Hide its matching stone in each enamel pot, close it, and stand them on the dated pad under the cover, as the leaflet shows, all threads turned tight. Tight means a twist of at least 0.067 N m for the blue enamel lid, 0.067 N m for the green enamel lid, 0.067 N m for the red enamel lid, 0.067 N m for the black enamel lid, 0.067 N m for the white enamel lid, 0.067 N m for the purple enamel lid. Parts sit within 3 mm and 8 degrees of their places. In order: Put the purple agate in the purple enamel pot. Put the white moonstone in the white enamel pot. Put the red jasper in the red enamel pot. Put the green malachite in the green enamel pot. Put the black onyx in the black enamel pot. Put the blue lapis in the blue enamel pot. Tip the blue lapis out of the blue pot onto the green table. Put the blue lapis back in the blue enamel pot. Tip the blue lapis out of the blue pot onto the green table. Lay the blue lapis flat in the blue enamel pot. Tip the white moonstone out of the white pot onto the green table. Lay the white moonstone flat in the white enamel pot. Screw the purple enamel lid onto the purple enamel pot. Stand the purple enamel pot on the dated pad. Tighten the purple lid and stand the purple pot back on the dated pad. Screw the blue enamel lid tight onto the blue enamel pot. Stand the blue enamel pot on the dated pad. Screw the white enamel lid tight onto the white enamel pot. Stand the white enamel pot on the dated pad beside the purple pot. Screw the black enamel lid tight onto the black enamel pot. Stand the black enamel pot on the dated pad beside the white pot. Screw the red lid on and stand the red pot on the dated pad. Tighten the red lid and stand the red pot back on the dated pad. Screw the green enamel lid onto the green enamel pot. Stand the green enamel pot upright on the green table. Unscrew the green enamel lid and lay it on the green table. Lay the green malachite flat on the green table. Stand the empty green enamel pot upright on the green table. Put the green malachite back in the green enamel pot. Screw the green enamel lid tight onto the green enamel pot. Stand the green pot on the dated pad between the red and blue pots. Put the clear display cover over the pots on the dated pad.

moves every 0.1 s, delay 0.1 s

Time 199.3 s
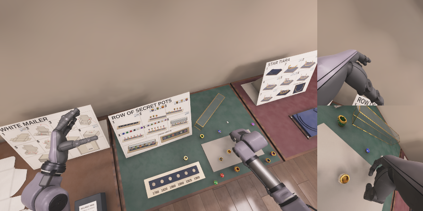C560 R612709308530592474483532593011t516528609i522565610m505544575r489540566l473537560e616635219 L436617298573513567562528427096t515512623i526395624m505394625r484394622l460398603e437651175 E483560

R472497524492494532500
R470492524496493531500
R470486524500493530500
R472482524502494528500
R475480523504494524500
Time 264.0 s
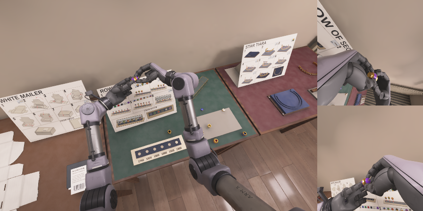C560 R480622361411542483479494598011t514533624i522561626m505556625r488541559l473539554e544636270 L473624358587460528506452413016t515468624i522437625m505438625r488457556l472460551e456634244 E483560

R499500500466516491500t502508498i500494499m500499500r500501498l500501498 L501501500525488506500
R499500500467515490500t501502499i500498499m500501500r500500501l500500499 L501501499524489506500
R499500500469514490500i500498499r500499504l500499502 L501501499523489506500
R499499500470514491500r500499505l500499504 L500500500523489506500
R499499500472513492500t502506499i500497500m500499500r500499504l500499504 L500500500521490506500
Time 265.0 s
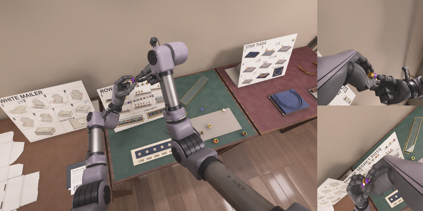C560 R480622360414548480531578554012t514532625i522561626m505557625r488541560l473538555e527617283 L473625358585456528542527413016t515468624i522437625m505438625r488457556l472460551e450630248 E483560

R499500500493502498500t502503499r500500502l500500501
Rt502508498i500496499m500498499r500500503l500500502 Lt500490497
Rt503512497i499494498m500495498r500501500l500501500
R500500500r500501497l500501498
Rt503512497i499493498 Lt500493498i500504499m500504498
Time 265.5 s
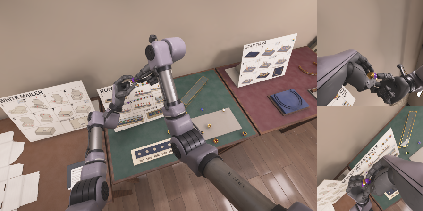C560 R480622360415548479534581548012t514532624i522561625m505557625r488541561l473539555e527615285 L473625358586456528543531415016t515468624i522437625m505438625r488457556l472460551e450629249 E483560

R500500500501500500500t503513497m500495498r500501497l500501498 Lt500498500i500501500m500501500
Rt502510498i499494499m500496499r500501497l500501498 L500500500499501499500t500501500i500499500m500499500
R499500500501499500500t502508498m500497499l500501498
R499500500503498501500t502507498i500495498m500498499l500500499 L501500500497501499500t500501500i500499500m500499500
R500500500508496503500t502505498i500496498m500499499r500500501l500499500 L501500500494503499500t500501500i500499500m500499500
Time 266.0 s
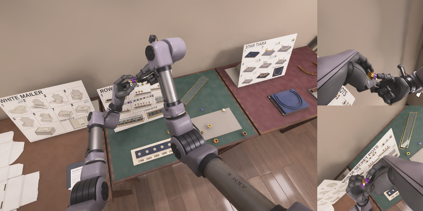C560 R480622360415548479533580550011t515533625i522561626m505557625r488543556l472540552e527615285 L473625358585456528543529415019t515470624i522436625m505436625r488457556l472460551e450629249 E483560

R500501499514493504500r500499503l500499502 L501500499489505497500t500504500i500496500m500496500
R500500500520491505500t501506499i500495499m500499500 L500500500485507496500i500496500m500496500
R500500500525488507500t501508498i499494498m500498499r500499502 L500500500481509495500
R501501500529486508500t501512497i499492498m500496499r500500499 L499499500478510494500i500499500r500500501l500500501
R501501501533485509500t501511497r500501498l500501498 L499498500475511493500t500501500m500499500r500501505l500501504
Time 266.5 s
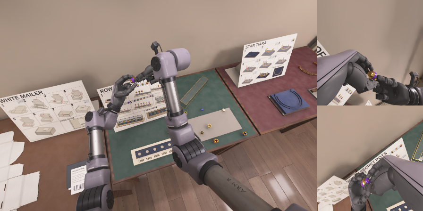C560 R480622360414547481516562577012t515532624i522562626m505557625r488541559l473539554e528622279 L473625358586457528533505406027t515474624i522431625m505432626r488457556l472460551e453635243 E483560

R500501500536483510500t501509498i499493498m500497499 L499499501473513492500l501502505
R500501501538482511500t501508498i499494498m500498499 L499499501471514492500t500501500r500501505l501502506
R501501501539481512500t501507498 L499499501470514492500t500501500r500501505
R501501501541480512500t501506499i500495499m500499500r500500501l500499501 L500499501468514492500r500501505l500500503
R501501501541480512500r500499502l500499502 L500500501468515491500
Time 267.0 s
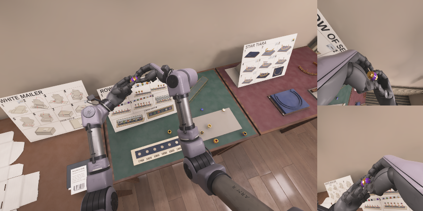C560 R480622361412543482481501598012t515532625i522561626m505557625r488542557l472540552e539634271 L473624358587459528508455411029t515475624i522431625m505431626r489459563l473463558e457636242 E483560

R500501501541480512500t501505499 L500498502469515491500
R500500502539481512500t500502499i500498499m500501500r500499503l500499502 L499499502470515492500
R501500502538481512500r500499504l500499503 L499499501471515492500
R501499502535483511500r500499504l500499504 L499500501473513493500
R501499502533484510500t501504499i500497499m500499499 L500500500475512494500
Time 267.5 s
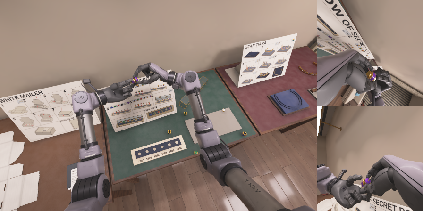C560 R479622361410539480458435564013t515531625i522562626m505558625r489541562l473538555e554633278 L473624359588461527479417448029t515475624i522431625m505431626r489459566l473462559e451628251 E483560

R501499501531485509500t501509498i500495499m500497499l500500501 L500500500477512494500
R501498501526486508500t501512497i499493498m500495498r500500497l500500498 L499499501481510495500
R501498501521489506500 L499499501485508496500
R501498500515492504500t501509497m500497498l500500498 L500500500489506497500
R500499499508495502500t502508498i500494498m500497499r500501497l500500498 L501500499494503499500
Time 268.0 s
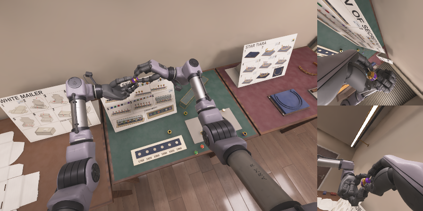C560 R480622361409536478460410517011t514533624i522561626m505557625r489540561l473538556e555617293 L473624359589461525464408484029t515475624i522431625m505431626r489459566l473462559e445615261 E483560

Rm500498499l500501498 L500500500498501500500
Rt501506499i500495499m500499500l500501498
hold
Ri500496499r500500501
Rl500500501
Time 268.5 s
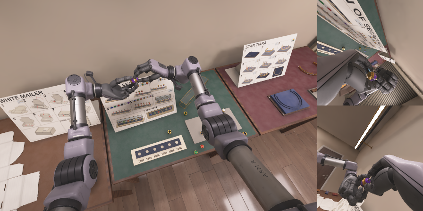C560 R480622361410536477461409512012t515532625i522561626m505557625r488541558l473539553e553612297 L473624359589462525463408488029t515475624i522431625m505431626r489459566l473462559e444612263 E483560

Rt501505499r500500502
Rt501504499m500500499l500500502
Ri500497499m500501500r500499502l500499502 Lt500499500i500502500m500503499
R500500500499499500500t501503499r500499502l500499502 L500501500t500496500i500504500m500506499
R500500501498499500500t501504499r500499502 L500501500501500500500m500505500
